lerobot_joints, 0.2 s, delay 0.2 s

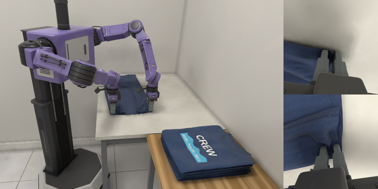R joints 87 13 65 111 -80 -80 92, 326 19 17, 0 0 -100, 53 -85 0, 13. L joints 109 17 34 88 -47 -51 95, 522 145 17, 0 -1 -100, 53 -85 1, 13. Torso joints 770. Base. Camera 810 -912 638, -28 85 -44, 94 34 6
{"right_j1.pos": 87.2, "right_j2.pos": 13.3, "right_j3.pos": 65.1, "right_j4.pos": 111.4, "right_j5.pos": -79.9, "right_j6.pos": -79.9, "right_j7.pos": 91.8, "right_grip.pos": 14, "left_j1.pos": 109.4, "left_j2.pos": 16.7, "left_j3.pos": 33.9, "left_j4.pos": 88.3, "left_j5.pos": -47.0, "left_j6.pos": -50.8, "left_j7.pos": 94.6, "left_grip.pos": 14, "t1.pos": 770.2, "forward.pos": 0.0, "left.pos": 0.0, "turn_left.pos": 0.0}

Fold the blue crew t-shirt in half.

{"right_j1.pos": 87.1, "right_j2.pos": 12.3, "right_j3.pos": 65.1, "right_j4.pos": 111.0, "right_j5.pos": -79.9, "right_j6.pos": -79.8, "right_j7.pos": 92.4, "right_grip.pos": 6, "left_j1.pos": 109.7, "left_j2.pos": 17.3, "left_j3.pos": 33.4, "left_j4.pos": 89.1, "left_j5.pos": -47.5, "left_j6.pos": -50.2, "left_j7.pos": 94.4, "left_grip.pos": 7, "t1.pos": 769.9, "forward.pos": 0.0, "left.pos": 0.0, "turn_left.pos": 0.0}
